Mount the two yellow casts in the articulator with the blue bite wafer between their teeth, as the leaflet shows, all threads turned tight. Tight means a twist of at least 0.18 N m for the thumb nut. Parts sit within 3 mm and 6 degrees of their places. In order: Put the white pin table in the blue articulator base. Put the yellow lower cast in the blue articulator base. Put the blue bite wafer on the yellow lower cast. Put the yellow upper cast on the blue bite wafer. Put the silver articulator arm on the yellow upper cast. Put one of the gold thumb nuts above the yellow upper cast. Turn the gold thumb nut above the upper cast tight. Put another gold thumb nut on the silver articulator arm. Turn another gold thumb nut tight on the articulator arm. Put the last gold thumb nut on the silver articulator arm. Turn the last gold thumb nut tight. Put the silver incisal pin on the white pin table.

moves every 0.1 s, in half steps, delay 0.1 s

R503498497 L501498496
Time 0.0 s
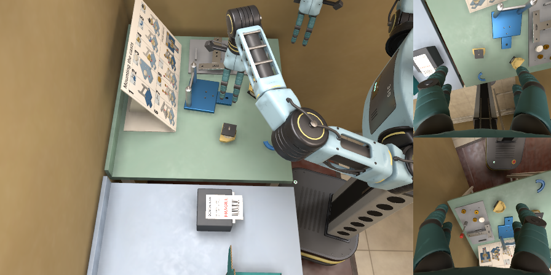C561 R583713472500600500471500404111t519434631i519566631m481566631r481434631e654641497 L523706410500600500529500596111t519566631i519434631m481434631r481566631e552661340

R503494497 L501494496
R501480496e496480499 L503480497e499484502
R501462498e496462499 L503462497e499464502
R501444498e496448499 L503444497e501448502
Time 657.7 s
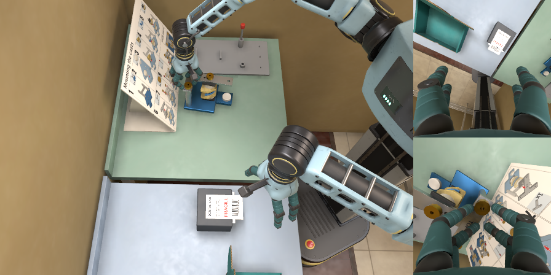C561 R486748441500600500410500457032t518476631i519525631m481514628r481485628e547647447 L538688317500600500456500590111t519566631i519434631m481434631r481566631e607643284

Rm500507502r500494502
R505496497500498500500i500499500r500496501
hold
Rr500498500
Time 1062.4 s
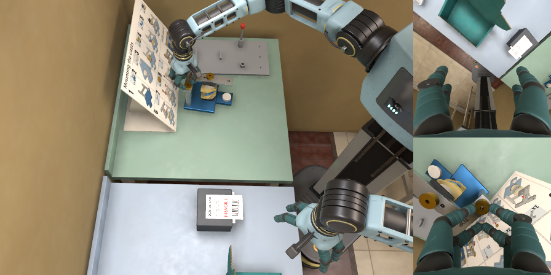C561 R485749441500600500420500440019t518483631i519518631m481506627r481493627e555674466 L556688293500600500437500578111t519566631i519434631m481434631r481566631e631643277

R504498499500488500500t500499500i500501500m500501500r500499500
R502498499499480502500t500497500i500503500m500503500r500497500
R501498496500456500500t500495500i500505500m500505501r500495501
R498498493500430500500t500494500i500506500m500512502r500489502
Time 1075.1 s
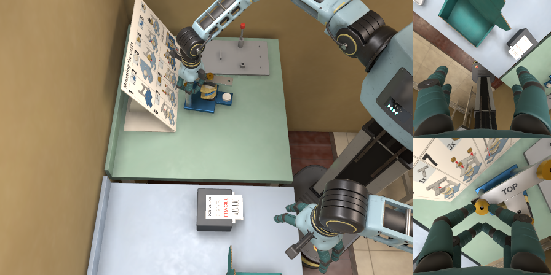C561 R491749434500600500565500576018t518483630i519517631m481505626r481495626e552658464 L556688293500600500437500578111t519566631i519434631m481434631r481566631e631643277

R502496499500526500500r500524484
R501496498500534500500i500463477
R501496498500540500500
R501496498499542502500
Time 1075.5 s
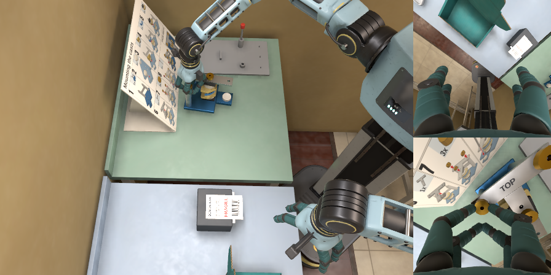C561 R491749433501600500578499562018t518483630i519517631m481505626r481495627e552660464 L556688293500600500437500578111t519566631i519434631m481434631r481566631e631643277

R501496498501540502500
R501496498501538502500e498512499
R501496498500538500500
R500496500500538500500
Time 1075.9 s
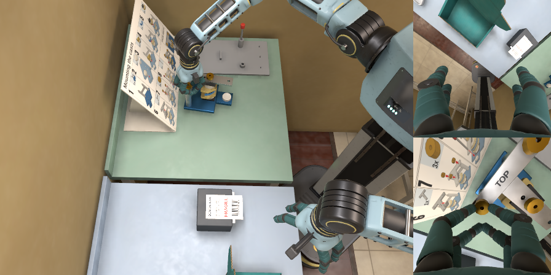C561 R490749433500600500591500542018t518483630i519517630m481505626r481495627e552661464 L556688293500600500437500578111t519566631i519434631m481434631r481566631e631643277

R500496500500538500500
R500496500500538500500
R500496500499538502500
R500496500499538502500
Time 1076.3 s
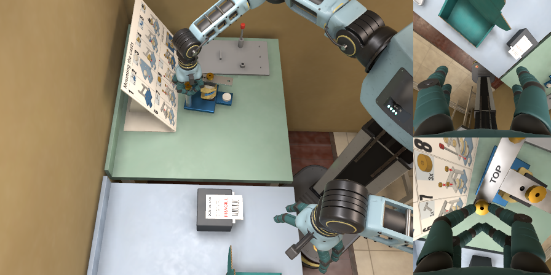C561 R489749432501600500597499523018t518483630i519517631m481505626r481495627e552664465 L556688293500600500437500578111t519566631i519434631m481434631r481566631e631643277

R500496500500538500500
R500496500500538500500
R499496502502538501500
R499496502501536502500
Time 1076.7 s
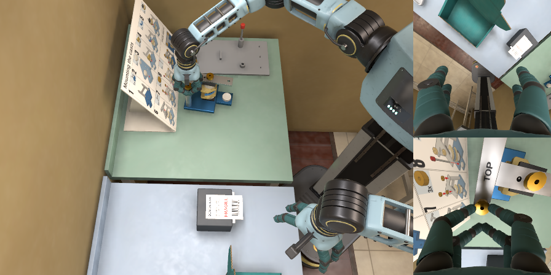C561 R487749432501600500600499497018t518483630i519517631m481505626r481495627e553670465 L556688293500600500437500578111t519566631i519434631m481434631r481566631e631643277

R499496502500536500500
R499496502500536500500
R499496502500538500500
R501496504501538502500
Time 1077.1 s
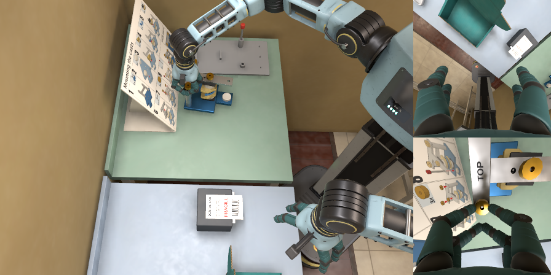C561 R486749432501600500597499476018t518483630i519517631m481505626r481495627e553673465 L556688293500600500437500578111t519566631i519434631m481434631r481566631e631643277

R501496504501538502500
R501496504500538500500
R501496504500538500500
R501496504500536500500
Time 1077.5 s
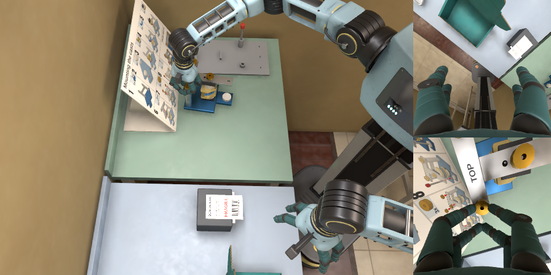C561 R485749433501600500589499454018t518483630i519517631m481505626r481495627e553674464 L556688293500600500437500578111t519566631i519434631m481434631r481566631e631643277

R501496504502536501500
R501496504500538500500
R501496504500538500500
R501496504500538500500
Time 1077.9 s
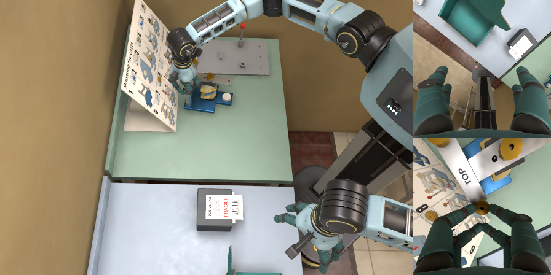C561 R484749433501600500576499435018t518483630i519517631m481505626r481495627e553676464 L556688293500600500437500578111t519566631i519434631m481434631r481566631e631643277

R503496505502538501500
R503496505502538501500
R502496507501538502500
R502496507499546502500
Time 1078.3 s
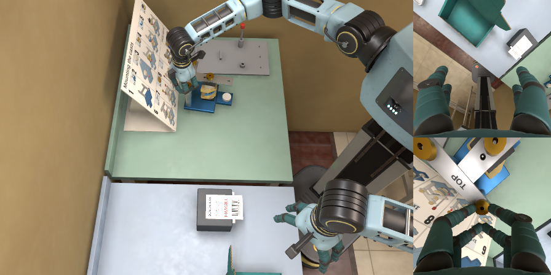C561 R484749434500600500560500420018t518483630i519517631m481505626r481495627e553677464 L556688293500600500437500578111t519566631i519434631m481434631r481566631e631643277

R502496509500554500500
R501496511500560500500e501518496
R503496511500562500500
R503496511500562500500
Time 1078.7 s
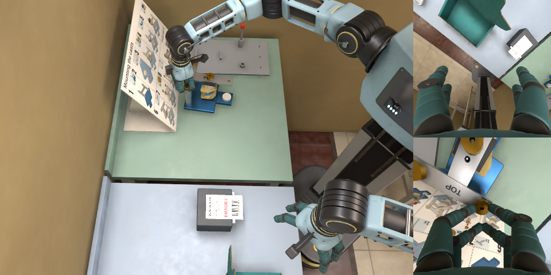C561 R483749436500600500529499404018t518483630i519517631m481505626r481495627e553678464 L556688293500600500437500578111t519566631i519434631m481434631r481566631e631643277

R505496512502562501500
R505496512502562501500t501525488i499462476
R505496510502564501500
R507496511500564500500
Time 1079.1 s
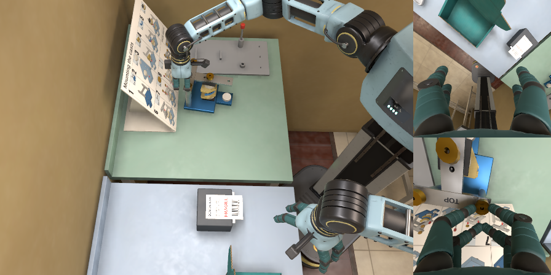C561 R483749437500600500492500400018t518483630i519517630m481505626r481495627e554677464 L556688293500600500437500578111t519566631i519434631m481434631r481566631e631643277

R507496511500564500500
R509496511500564500500
R509496511500562500500
R510496509500550500500
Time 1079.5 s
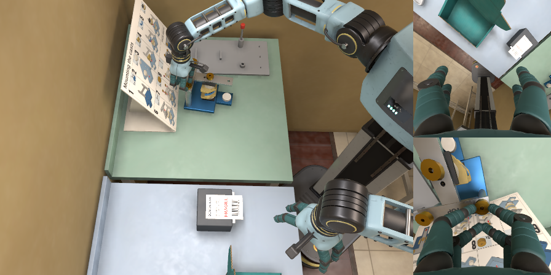C561 R483749439500600500460500408018t518483630i519517630m481505626r481495627e554676465 L556688293500600500437500578111t519566631i519434631m481434631r481566631e631643277

R505496497500486500500i499462477
Ri499462477
Ri499462477
Ri499462476
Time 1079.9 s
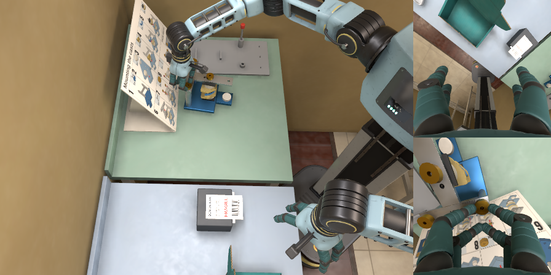C561 R483749439500600500460500408018t519483630i519517631m481505626r481495627e554676465 L556688293500600500437500578111t519566631i519434631m481434631r481566631e631643277

hold
R506496502500506500500
R510496503500520500500
R511496505499534502500
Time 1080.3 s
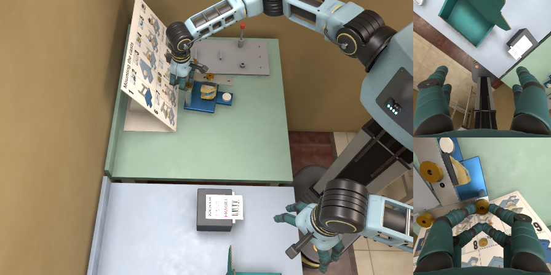C561 R483749439500600500460500408018t519483630i519517631m481505626r481495627e554676465 L556688293500600500437500578111t519566631i519434631m481434631r481566631e631643277

R511498505501540502500
R511498505500536500500
R510496503500524500500
hold
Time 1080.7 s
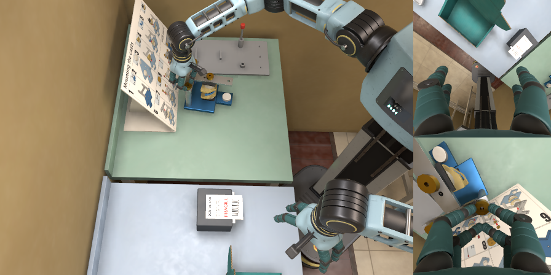C561 R484749440500600500442500419018t518483630i519517631m481505626r481495627e554673465 L556688293500600500437500578111t519566631i519434631m481434631r481566631e631643277

Ri499462476
Ri499462476
Ri499462476
Rt501525489i499462476
Rt501521491i499467481m500479487r500521487
Rt500509497i499485494m500491495r500509495
Rt500499500i500501500m500501500r500499500
R506496502500500500500t500497500i500503500m500503500r500497500
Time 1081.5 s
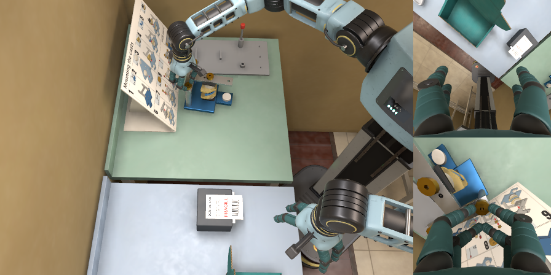C561 R484749440500600500440500420020t517482630i519518631m481506627r481494627e554672465 L556688293500600500437500578111t519566631i519434631m481434631r481566631e631643277

Rt501496500i500505500m500504500r500496500
R506496502500498500500t501493500i500506500m500511502r500488502
R506496502500498500500i500506500m500513503r500486503
Rt501498500i500502500m500513503r500487503
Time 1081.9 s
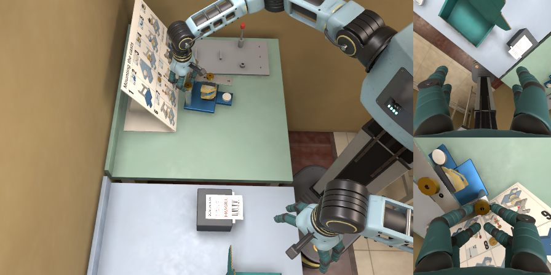C561 R484749440500600500441500419032t518475631i519524631m481515628r481485629e554673465 L556688293500600500437500578111t519566631i519434631m481434631r481566631e631643277

R506496502500496500500m500509502r500491502
hold
R506496500m500503501r500497501e504502501
R508476502e506496506
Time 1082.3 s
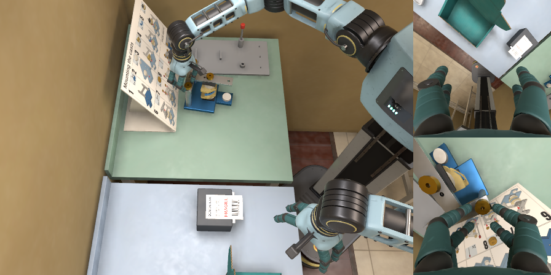C561 R484748440500600500442500419033t519476631i519525631m481523630r481477630e554673465 L556688293500600500437500578111t519566631i519434631m481434631r481566631e631643277

R508452502500498500500
R523434520500484500500
R540426546499466502500
R563434582499456502500
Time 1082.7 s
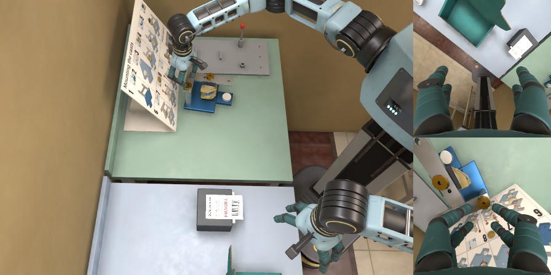C561 R486739442500600499449499414032t519476631i519525631m481524631r481476631e559679469 L556688293500600500437500578111t519566631i519434631m481434631r481566631e631643277

R578452607502454501500
R589472621502456499500
R593486627502458499500
R595494627502458499500e592524526
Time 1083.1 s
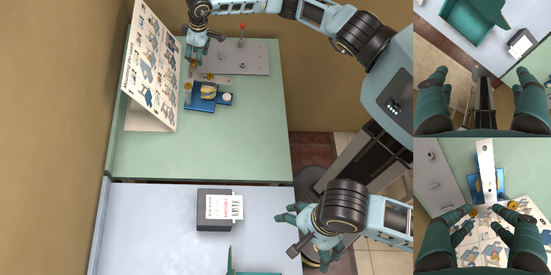C561 R498733459499600499471498404032t519476631i519525631m481524631r481476631e571689473 L556688293500600500437500578111t519566631i519434631m481434631r481566631e631643277

R595498627502458499500
R594500625504456499500
R594500625502456499500e576510511
R594502625502458499500
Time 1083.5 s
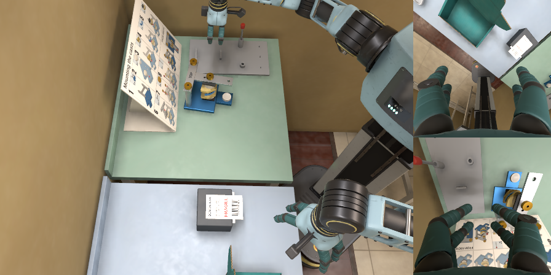C561 R513733481499600499496499400032t519476631i519525631m481524631r481476631e587693477 L556688293500600500437500578111t519566631i519434631m481434631r481566631e630643277

R594506625502460499500
R589518619502460499500
R582530609502456499500
R564540584502462499500e528510496
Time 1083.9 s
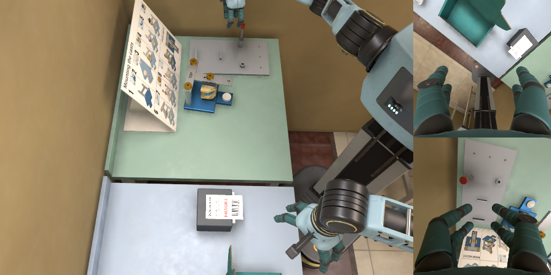C561 R530735505500600499523499403032t519476631i519525631m481524631r481476631e602692479 L556688293500600500437500578111t519566631i519434631m481434631r481566631e630643277

R543544553502476501500e514522490
R520538523e503524489
R508522507
hold
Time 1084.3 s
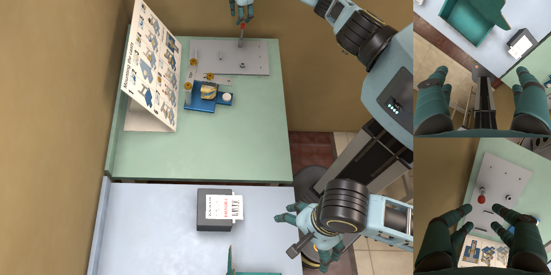C561 R535741512500600500533500406032t519476631i519525631m481524631r481476631e604695477 L556688293500600500437500578111t519566631i519434631m481434631r481566631e630643277

hold
hold
hold
R502500499
hold
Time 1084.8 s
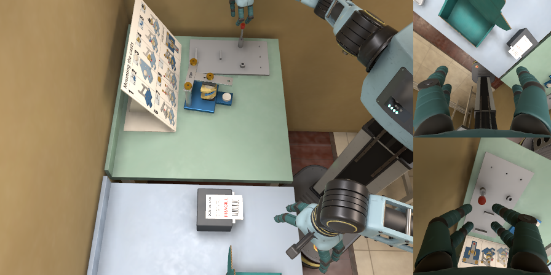C561 R536742512500600500533500406032t519476631i519525631m481524631r481476631e604695477 L556688293500600500437500578111t519566631i519434631m481434631r481566631e630643277

hold
hold
R502520499r500501500
R502542499t500504500i500493499m500494499r500507499
R502554499t500499500i500499500m500500501r500501500
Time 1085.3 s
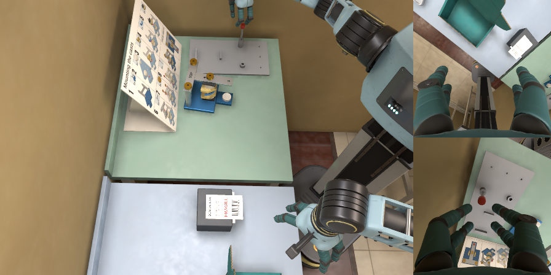C561 R535745512500600500533500406031t519476631i519524631m481523631r481477631e604696477 L556688293500600500437500578111t519566631i519434631m481434631r481566631e630643277

R502550499500500500500t500505499i500491498m500491498r500509498
R502532499t500499501i500502501m500502501r500498501
hold
Rt500498501i500504501m500504501r500495501
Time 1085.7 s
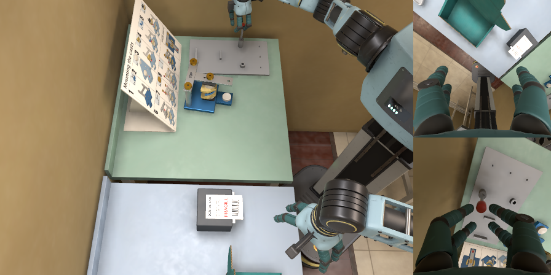C561 R535752512500600500533500406027t519478631i519521631m481521631r481480631e603698476 L556688293500600500437500578111t519566631i519434631m481434631r481566631e630643277

Rr500497500
hold
Rt500507500i500494500m500494500r500507500
Rt500504499i500497499m500497499r500503499
Rt500507498i500489497m500489497r500511497
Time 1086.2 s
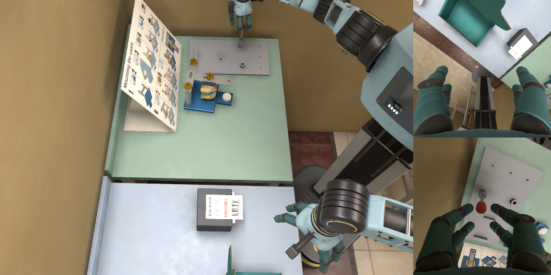C561 R535752512500600500533500406022t519481631i519520631m481520631r481481631e604698476 L556688293500600500437500578111t519566631i519434631m481434631r481566631e630643277

Rt500505500i500495500m500495500r500505500
Ri500497501r500503501
Rt500498501i500503501m500498501r500502501
Rm500497501r500503501
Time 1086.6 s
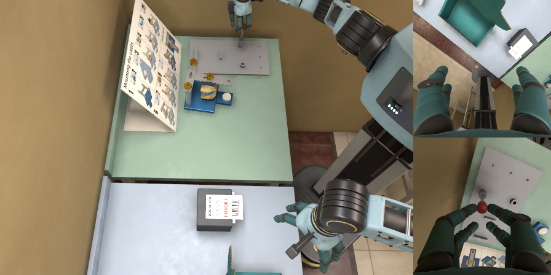C561 R535752512500600500533500406015t519485631i519516631m481515631r481485631e604698476 L556688293500600500437500578111t519566631i519434631m481434631r481566631e630643277

Rt500505498i500493498m500494498r500506498
Rt500513496i500483494m500486494r500514494
Rt500519492i500474488m500478488r500522488
R504494499
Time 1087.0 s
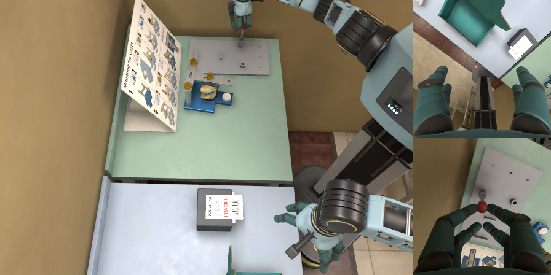C561 R535752512500600500533500406012t519487630i519515630m481506628r481494628e604698476 L556688293500600500437500578111t519566631i519434631m481434631r481566631e630643277

R504468499t500516493i500475488
R502436499
R501396496
R498372485
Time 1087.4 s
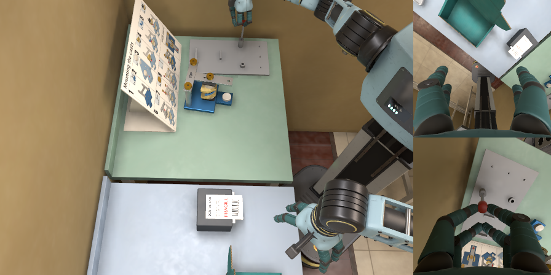C561 R535743512500600500533500406011t519487630i519515630m481505628r481495627e604695477 L556688293500600500437500578111t519566631i519434631m481434631r481566631e630643277

R493374448500496500500e491480510
R486396408498492499500
R478428372499476498500
R474454352499460498500
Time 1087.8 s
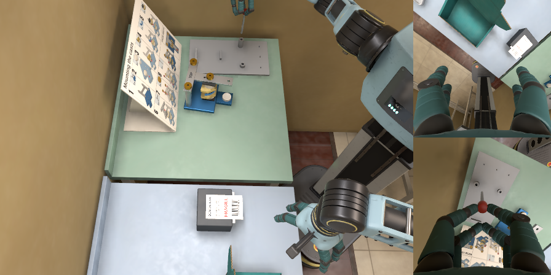C561 R533724499499600500538501407011t519487630i519515630m481505628r481495627e603693478 L556688293500600500437500578111t519566631i519434631m481434631r481566631e630643277

R473470341498448499500
R474476337498444499500
R474478337498448499500
R474478339498452499500
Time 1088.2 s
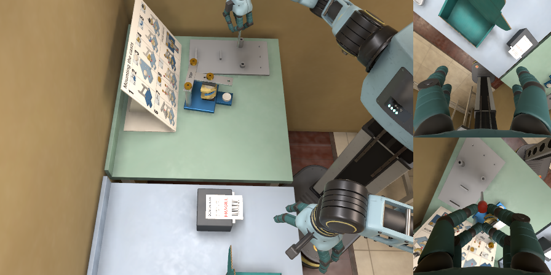C561 R528719471500600501564501423011t519487630i519515630m481505628r481495627e598694478 L556688293500600500437500578111t519566631i519434631m481434631r481566631e630643277

R474482344496454499500
R477488355496454499500
R482498386496456499500
R488508421498462501500
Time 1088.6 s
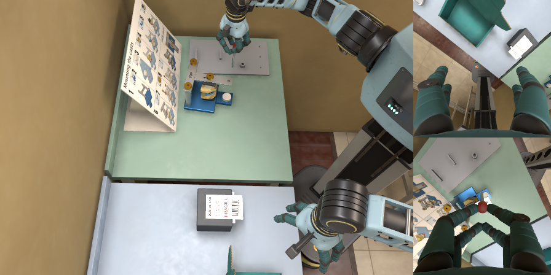C561 R523717449500600501581500441011t519487630i519515630m481505628r481495627e589692478 L556688293500600500437500578111t519566631i519434631m481434631r481566631e630643277

R496508457498476501500
R501504482498488501500
hold
hold
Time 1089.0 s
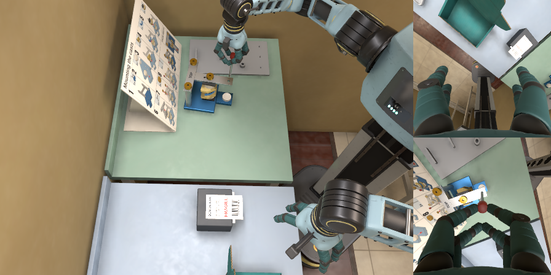C561 R522719441500600500588500453011t519487630i519515630m481505628r481495627e584690477 L556688293500600500437500578111t519566631i519434631m481434631r481566631e630643277

hold
hold
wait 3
R499510498498500499500
R495522494496500499500
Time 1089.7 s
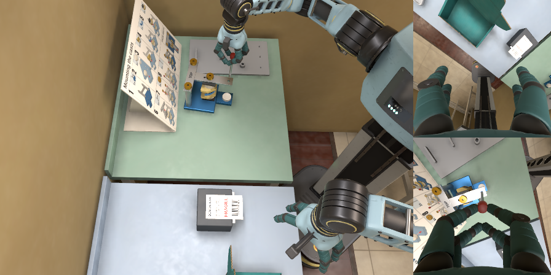C561 R522719441500600500588500453011t519487630i519515630m481505628r481495627e584690477 L556688293500600500437500578111t519566631i519434631m481434631r481566631e630643277

R495520494496500499500
Ri500474487
hold
hold
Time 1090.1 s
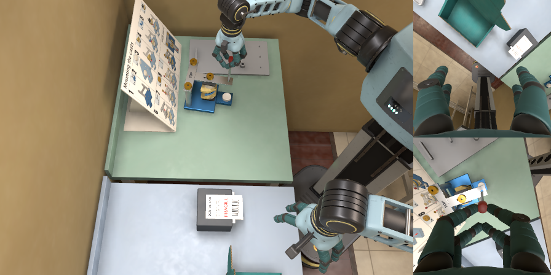C561 R521722441501600498588498453011t519487630i519514630m481505628r481495627e584691477 L556688293500600500437500578111t519566631i519434631m481434631r481566631e630643277

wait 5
R504500501
R504504501
R504506501
R504510499
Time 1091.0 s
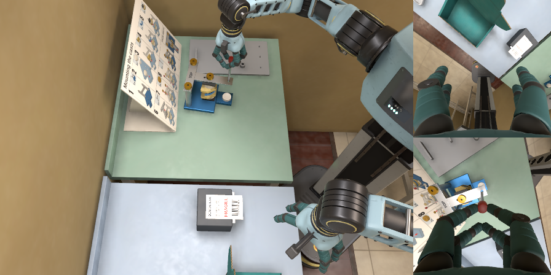C561 R521723441501600498588498453011t519487630i519514630m481505628r481495627e584691477 L556688293500600500437500578111t519566631i519434631m481434631r481566631e630643277

R504510499
R502512499
R502510499
hold
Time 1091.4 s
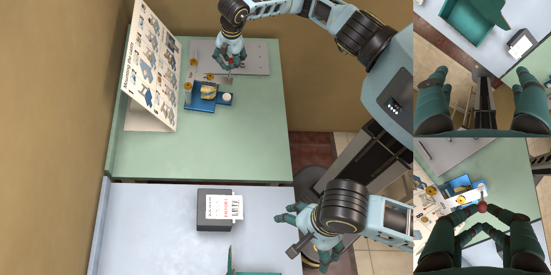C561 R521725441501600498588498453011t519487630i519514630m481505628r481495627e585691477 L556688293500600500437500578111t519566631i519434631m481434631r481566631e630643277

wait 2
R504498501
R504500501
R504516501
R502536499
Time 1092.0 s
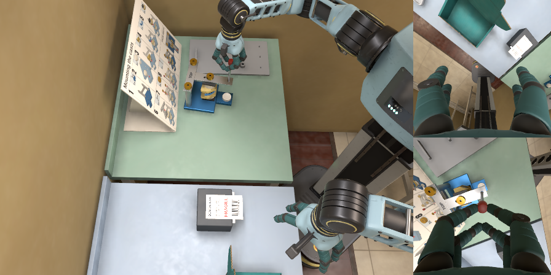C561 R521725441501600498588498453011t519487630i519514630m481505628r481495627e586692477 L556688293500600500437500578111t519566631i519434631m481434631r481566631e630643277

R502558499
R502570499502500501500e511500503
R504576499
R504574499
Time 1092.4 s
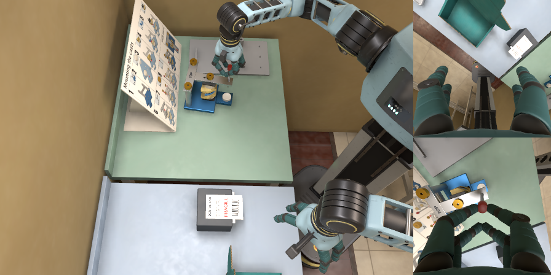C561 R521736441501600499588498453011t519487630i519514630m481505628r481495627e587692478 L556688293500600500437500578111t519566631i519434631m481434631r481566631e630643277

R504562499
R504548499
R504528501
hold
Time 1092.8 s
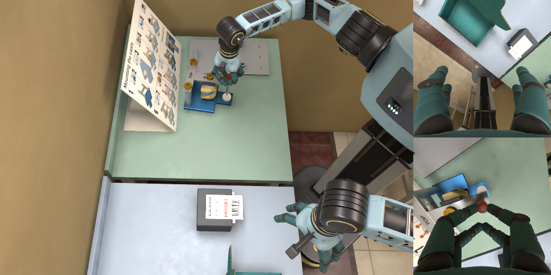C561 R521747441501600499588498453011t519487630i519514630m481505628r481495627e588693477 L556688293500600500437500578111t519566631i519434631m481434631r481566631e630643277

hold
hold
R502498499
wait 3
R502500499502500501500
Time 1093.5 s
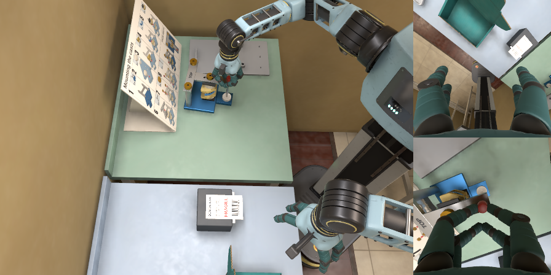C561 R521748441501600499588499453011t519487630i519514630m481505628r481495627e588693477 L556688293500600500437500578111t519566631i519434631m481434631r481566631e630643277

R502500499504500499500
R502502499
R502504499t500515494i500474486
hold
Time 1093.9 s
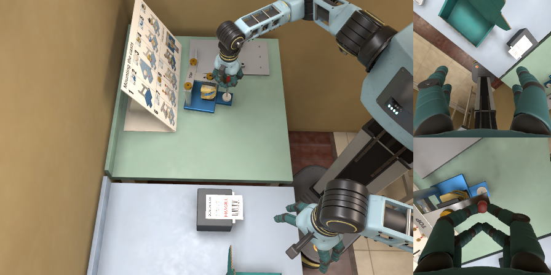C561 R521748440501600501588499453011t519487630i519514630m481505628r481495627e588693477 L556688293500600500437500578111t519566631i519434631m481434631r481566631e630643277

R504502499
hold
hold
hold
R502498501
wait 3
R502500499t500509496i500484493m500491495r500509495
